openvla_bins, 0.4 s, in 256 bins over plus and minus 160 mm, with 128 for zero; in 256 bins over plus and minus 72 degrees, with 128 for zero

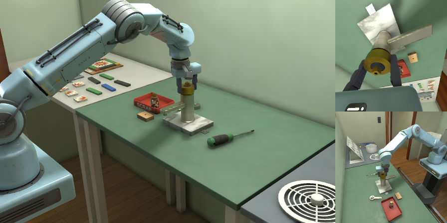R 49 -80 1445, 4 91 42, -87 24 -43, 52. Base. Camera 680, -4 -91 -42

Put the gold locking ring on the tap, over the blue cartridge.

127 122 142 131 204 162 151 128 128 128
